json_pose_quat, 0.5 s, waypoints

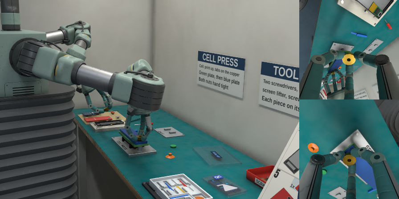R 395 -260 865, 0 0 -100, -16 99 0, 23, tips 0 -19 146, 19 2 145, -13 16 146. L 379 -19 926, 44 -30 -85, 66 75 8, 24, tips 0 20 145, 18 -9 145, -17 -9 145. Base. Camera -292 -1361 1290, 54 82 -22, 84 -55 1
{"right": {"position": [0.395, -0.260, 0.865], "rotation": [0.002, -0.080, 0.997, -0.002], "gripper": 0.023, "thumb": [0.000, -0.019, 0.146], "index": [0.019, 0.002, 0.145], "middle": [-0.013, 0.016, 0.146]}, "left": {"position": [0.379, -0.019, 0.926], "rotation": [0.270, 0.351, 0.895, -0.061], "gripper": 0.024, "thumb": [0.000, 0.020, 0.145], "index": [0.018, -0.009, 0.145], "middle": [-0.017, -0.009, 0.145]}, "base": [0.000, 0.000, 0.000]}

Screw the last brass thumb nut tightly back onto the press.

{"right": {"position": [0.394, -0.257, 0.865], "rotation": [0.002, 0.251, 0.968, 0.001], "gripper": 0.006, "thumb": [0.001, -0.006, 0.140], "index": [-0.002, 0.011, 0.139], "middle": [-0.005, -0.009, 0.136]}, "left": {"gripper": 0.010, "thumb": [0.001, 0.012, 0.143], "index": [0.007, -0.004, 0.140], "middle": [-0.008, -0.005, 0.142]}}
